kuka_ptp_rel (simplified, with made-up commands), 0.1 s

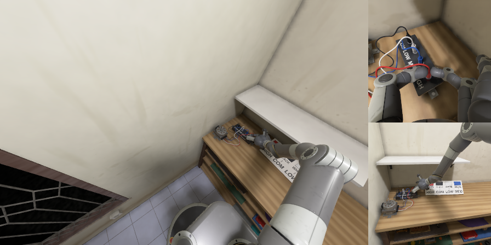R joints -6 73 8 77 -66 -37 134, 790 304 73, 46 66 -60, 82 -57 0, 4, tips 0 -15 159, 30 108 169, 0 12 161, -30 108 169. Torso joints 891. Base. Camera -14 216 954, 38 49 -78, 79 -61 0

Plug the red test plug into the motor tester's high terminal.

PTP_REL {A1 -0.02, A2 0.39, A3 0.00, A4 -0.35, A5 -0.02, A6 0.01, A7 -0.03}
GRIP(0.0)
SET_index({index_x 0.0, index_y -2.3, index_z 1.4})
SET_ring({ring_x 0.0, ring_y -2.4, ring_z 0.9})
